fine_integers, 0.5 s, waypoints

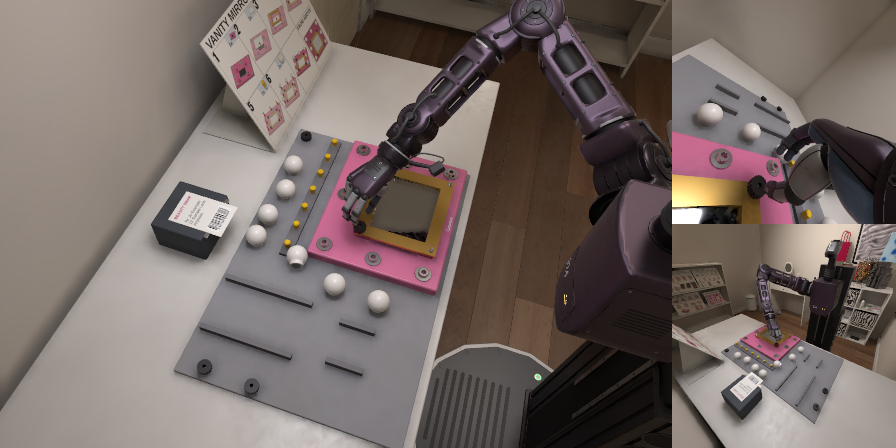R 486 -92 107, 13 23 -97, 49 83 26, 33, tips 12 16 104, 20 62 105, 5 62 105, -9 34 55, -18 32 50. Base. Camera 373 514 943, 15 -56 -82, -95 -31 4
48552,-9245,10671,7951,29436,3909,3313,1202,1629,10418,2023,6159,10492,506,6244,10537,-870,3377,5510,-1835,3249,4992,0,0,0

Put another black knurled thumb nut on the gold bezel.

48586,-9157,10639,7953,29442,3899,3255,1215,1598,10439,2022,6154,10489,503,6253,10534,-881,3372,5445,-1778,3258,4969,-214,460,1972
